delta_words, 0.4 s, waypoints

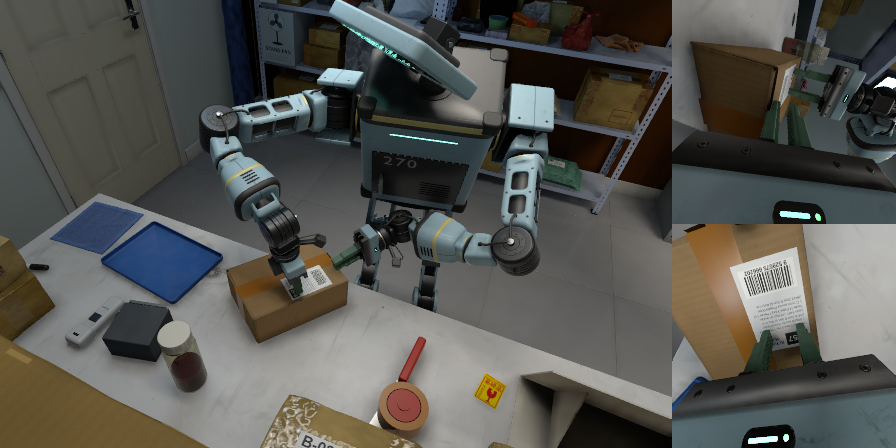R -85 850 713, 12 99 6, 47 0 -88, 34. L 24 846 784, -85 23 -47, -20 -97 -11, 12. Base. Camera 1729, 2 67 74, 100 -2 0

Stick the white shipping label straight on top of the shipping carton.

R right 34 down 2 away 19 tipaway 1 open 1 L down 5 near 1 tipright 1 open 1 B500500500
